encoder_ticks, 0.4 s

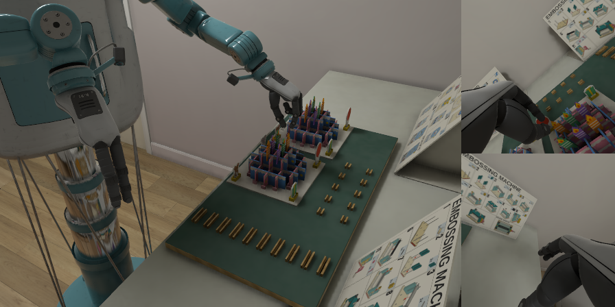R joints 92 12 -93 101 -127 87 -89, 473 19 329, 0 0 -100, 100 0 0, 96, tips 15 -12 123, 21 106 124, 4 106 125. L joints -48 32 36 128 20 -52 40, 254 513 164, 12 7 -99, -82 -55 -14, 1, tips 15 -35 124, 16 -58 125, 7 -44 69. Torso joints 458. Base. Camera 1008 -53 710, -73 38 -56, 48 88 -3
3100,2182,990,3194,600,3038,1035,96,15,-12,123,21,106,124,4,106,125,1503,2416,2455,3500,2278,1455,2499,1,15,-35,124,16,-58,125,7,-44,69,458,0,0,2048

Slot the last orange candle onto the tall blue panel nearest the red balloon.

3100,2181,990,3194,600,3038,1035,96,15,-12,123,21,106,124,4,106,125,1277,2480,2634,3428,2772,1609,2022,1,15,-35,125,16,-58,125,7,-44,71,458,0,0,2048
